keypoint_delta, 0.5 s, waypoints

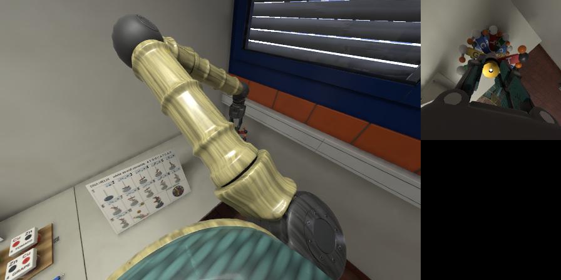R 149 530 683, 0 100 1, 90 0 -44, 31. Base. Head -42 43. Camera 837, 0 68 73, 100 0 0

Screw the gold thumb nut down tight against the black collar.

R500500501489501504509501494 B500500500
